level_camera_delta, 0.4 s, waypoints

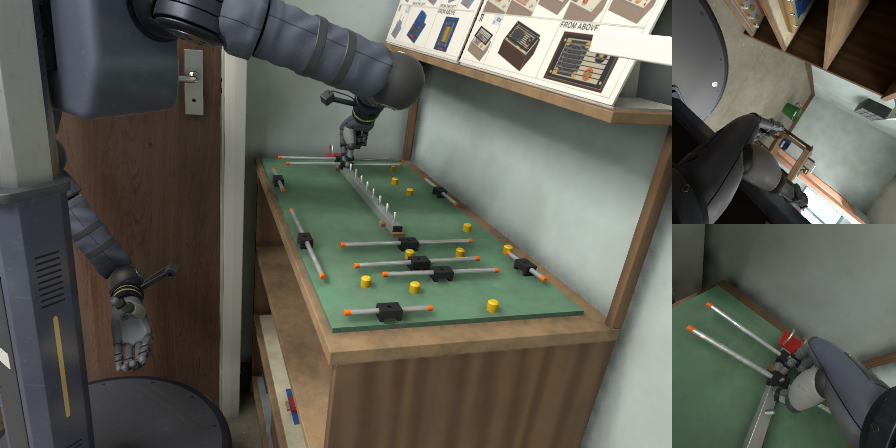R 59 374 1321, -2 100 0, -23 0 97, 10, tips 15 29 124, 15 63 125, 7 45 63, -10 43 56, -22 42 51. L -333 596 841, 7 -48 -87, -47 -79 40, 96, tips 15 12 123, 21 -106 124, 4 -106 125, -13 -107 122, -28 -104 102. Base. Camera 1217, 3 38 92, 100 -9 0

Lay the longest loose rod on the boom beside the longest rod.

R500490500500500500505t500497500i500505500m500500502r500500501l501499501 L500500500 B500500500
